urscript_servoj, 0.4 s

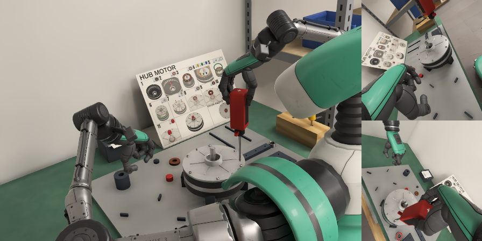R joints 118 43 -71 120 90 -88 51, 400 -37 325, 2 -2 -100, 87 49 1, 36, tips 15 21 124, 21 72 125, 4 72 125, -13 69 122, -28 83 110. L joints 83 67 -60 100 111 -79 -39, 484 236 192, -1 0 -100, -31 95 0, 16, tips 17 -25 106, 17 -69 108, 6 -44 74, -10 -40 66, -21 -39 60. Torso joints 239. Base. Camera -269 554 742, 76 -46 -46, -56 -83 -9
servoj([2.0561, 0.7468, -1.2356, 2.0961, 1.5726, -1.5275, 0.8837]) # right
rq_move(161) # right
set_thumb([0.015, 0.021, 0.124]) # right
set_index([0.021, 0.072, 0.125]) # right
set_middle([0.004, 0.072, 0.125]) # right
set_ring([-0.013, 0.069, 0.122]) # right
set_little([-0.028, 0.083, 0.110]) # right
servoj([1.4569, 1.1645, -1.0459, 1.7467, 1.9419, -1.3819, -0.6819]) # left
rq_move(213) # left
set_thumb([0.017, -0.025, 0.106]) # left
set_index([0.017, -0.069, 0.108]) # left
set_middle([0.006, -0.044, 0.074]) # left
set_ring([-0.010, -0.040, 0.066]) # left
set_little([-0.021, -0.039, 0.060]) # left
set_torso([0.239])
set_base([0.000, 0.000, 0.0000])

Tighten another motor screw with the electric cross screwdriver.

servoj([2.0490, 0.7543, -1.2375, 2.1089, 1.5681, -1.5267, 0.8840]) # right
rq_move(202) # right
set_thumb([0.014, 0.064, 0.106]) # right
set_index([0.020, 0.047, 0.117]) # right
set_middle([0.004, 0.059, 0.121]) # right
set_ring([-0.011, 0.059, 0.119]) # right
set_little([-0.028, 0.082, 0.110]) # right
servoj([1.4573, 1.1649, -1.0456, 1.7479, 1.9414, -1.3821, -0.6812]) # left
